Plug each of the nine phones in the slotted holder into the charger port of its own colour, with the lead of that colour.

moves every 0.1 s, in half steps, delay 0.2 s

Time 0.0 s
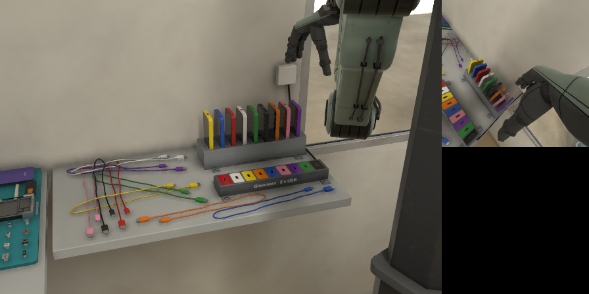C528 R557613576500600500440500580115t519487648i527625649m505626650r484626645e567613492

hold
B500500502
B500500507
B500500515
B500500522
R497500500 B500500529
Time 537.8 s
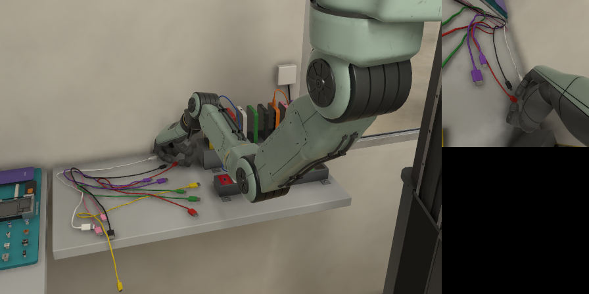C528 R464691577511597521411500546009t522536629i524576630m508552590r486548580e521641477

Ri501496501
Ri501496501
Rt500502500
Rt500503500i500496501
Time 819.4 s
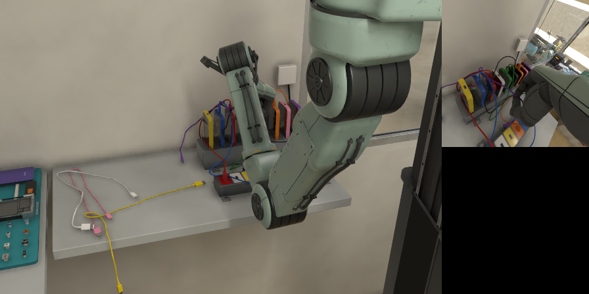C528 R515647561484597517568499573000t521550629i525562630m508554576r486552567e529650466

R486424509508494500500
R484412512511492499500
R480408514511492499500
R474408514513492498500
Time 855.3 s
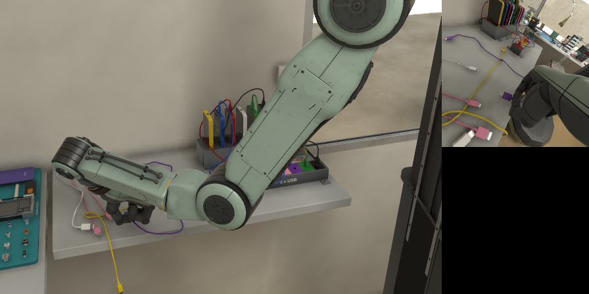C528 R446682494489599512590505542000t522548629i525563631m508554575r486552566e504626435

R537424549509464481500t504522486i505479485
R549418559508464473500t504524484i505477483
R560418564505468464500t505527481i506475480
R566422567503474457500t506529478i507473477
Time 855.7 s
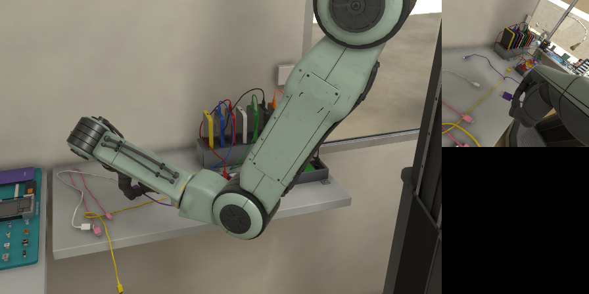C528 R454667503495599516576493564000t522548629i525563631m508554575r486551567e511629433

R571424568499478453500
R576426565494482452500
R580430563492486455500
R584434562488490457500i507473478
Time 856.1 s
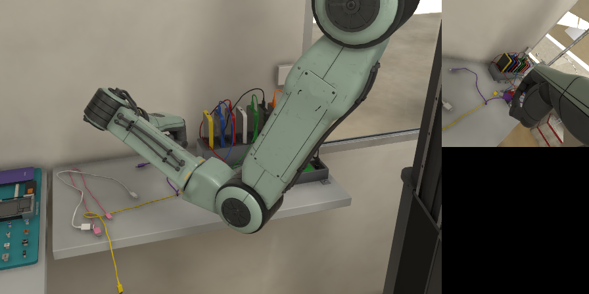C528 R470649517523596517556473578000t523549629i525563631m508554575r486551567e512629437

R591442560485492460500
R595452558484490461500
R600462556484486464500
R605474553487482467500
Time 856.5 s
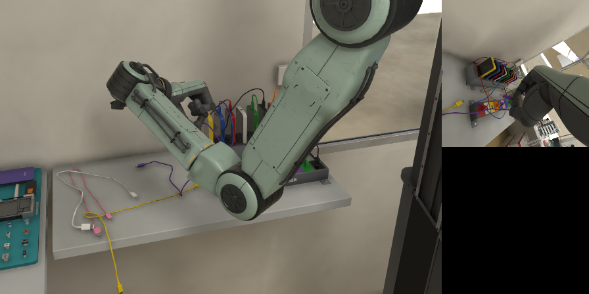C528 R491635530550586510540467586000t523549629i525563631m508554575r486551567e513627444

R609488549488478468500
R610506545488476468500
R606526541491472468500
R600542538491470468500
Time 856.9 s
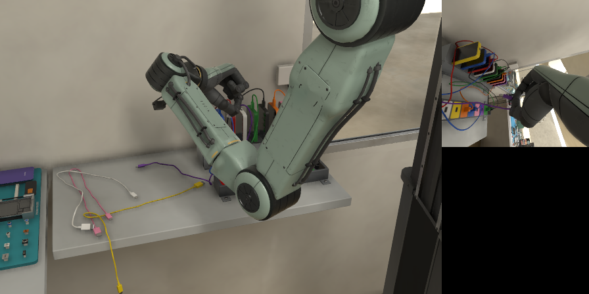C528 R515630542569572509519470594000t523549629i525563631m508554575r486551567e521629447

R595560534493470469500
R588580530491470471500
R578592524491470471500
R565596520493474475500
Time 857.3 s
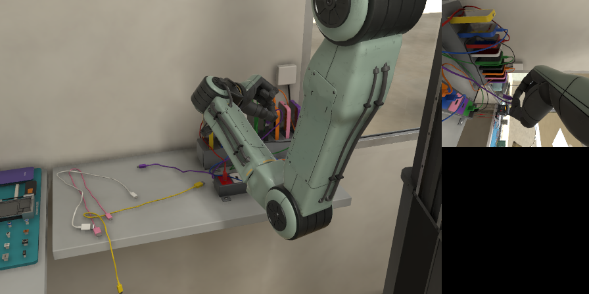C528 R538640550581555520492477597000t523549629i525563631m508554576r486551567e535634438

R550592515495478479500
R535582512495482485500
R522568509497486489500
R513550503498490493500
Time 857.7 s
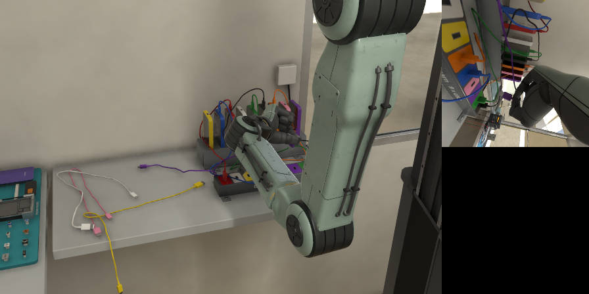C528 R551658555586541531471487595000t523549629i525563631m508554576r486551567e543637429

R506534500
R503518500t505526482i506475481m500501499r500501499
R500510500500500500500t504522485i505479484m500501498r500501498
Rt503519488i504482487m500501497
